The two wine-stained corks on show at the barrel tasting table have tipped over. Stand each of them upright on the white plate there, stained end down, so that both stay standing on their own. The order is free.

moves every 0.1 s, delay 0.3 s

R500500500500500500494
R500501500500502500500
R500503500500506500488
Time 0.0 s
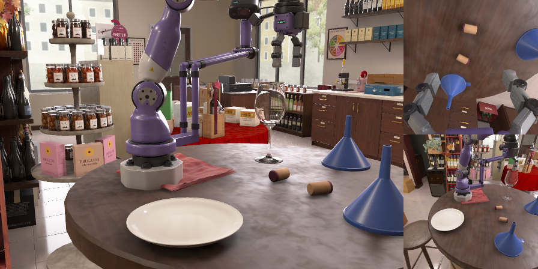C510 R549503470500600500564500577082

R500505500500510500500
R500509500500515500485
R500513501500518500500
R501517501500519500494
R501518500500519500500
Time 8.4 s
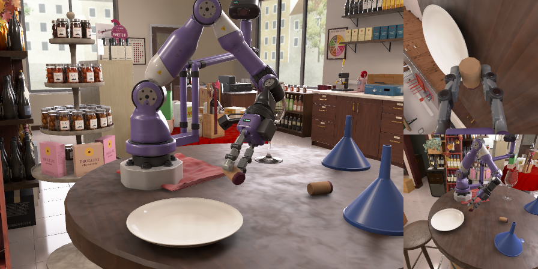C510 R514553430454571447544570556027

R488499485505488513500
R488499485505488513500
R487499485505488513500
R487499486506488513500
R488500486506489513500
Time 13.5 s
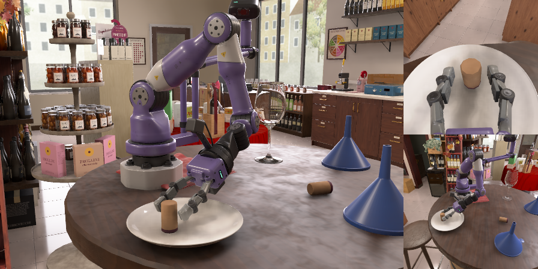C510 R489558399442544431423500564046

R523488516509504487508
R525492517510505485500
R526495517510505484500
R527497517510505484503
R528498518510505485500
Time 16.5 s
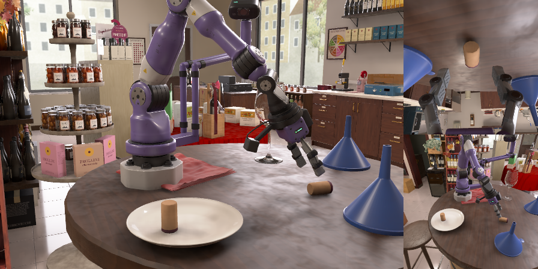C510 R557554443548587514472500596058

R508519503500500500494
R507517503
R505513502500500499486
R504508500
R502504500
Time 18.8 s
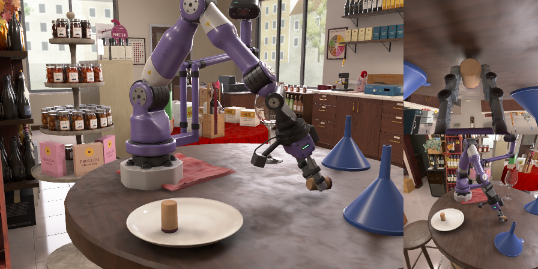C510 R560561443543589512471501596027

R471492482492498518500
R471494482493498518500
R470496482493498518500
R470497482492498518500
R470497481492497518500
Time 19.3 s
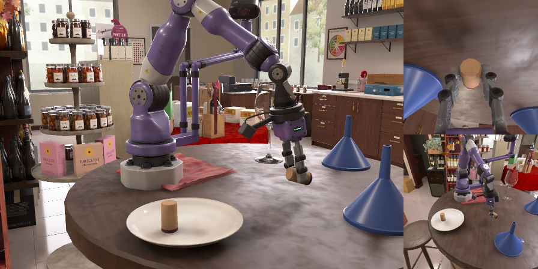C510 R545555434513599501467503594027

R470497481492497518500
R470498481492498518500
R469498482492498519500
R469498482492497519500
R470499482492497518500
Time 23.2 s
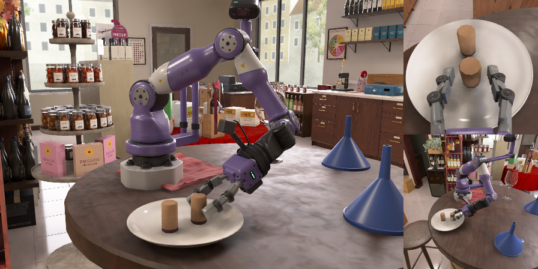C510 R500561406425550457450500587046

R512478507
R507487504500500499500
hold
hold
hold
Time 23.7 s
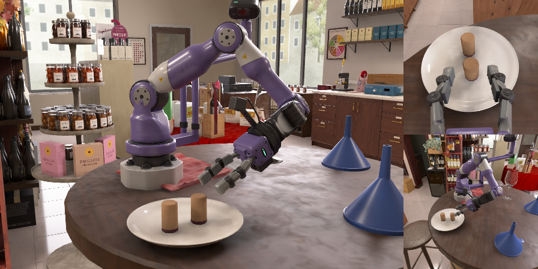C510 R506551409426551457450500587046

hold
hold
hold
hold
hold
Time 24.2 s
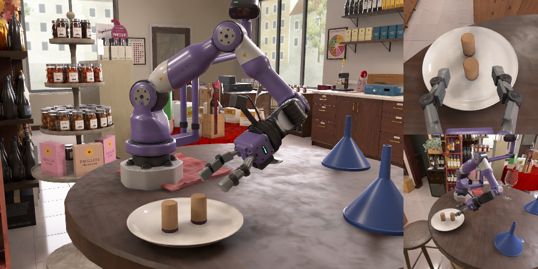C510 R506551409426551457450500587058

hold
hold
hold
hold
hold
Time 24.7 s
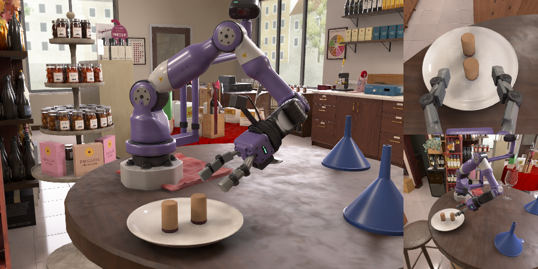C510 R506551409426551457450500587058

done
